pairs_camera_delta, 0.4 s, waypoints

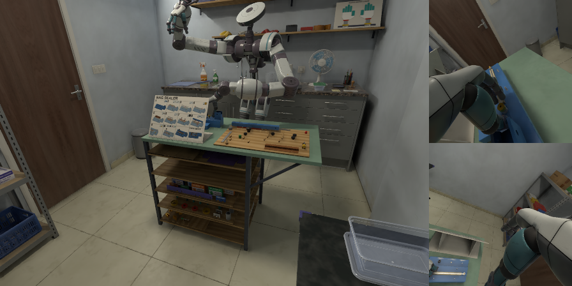R -247 -787 1527, 4 91 41, -62 34 -70, 119, tips 21 -14 152, 30 130 154, 6 130 155. L -38 -220 1671, -4 88 48, 94 20 -29, 37, tips 22 -29 153, 34 -86 155, 9 -86 155. Base. Camera 1395, -4 -91 -41

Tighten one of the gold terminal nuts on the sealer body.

R: position x=+0 y=+0 z=+0 thumb thumb_x=+0 thumb_y=+0 thumb_z=+0 | L: position x=+6 y=-38 z=-17 rotation rx=+0.0 ry=+0.7 rz=+0.3 grip=+1 thumb thumb_x=-1 thumb_y=+1 thumb_z=+0 index index_x=+0 index_y=+0 index_z=+0 middle middle_x=+0 middle_y=+0 middle_z=+0
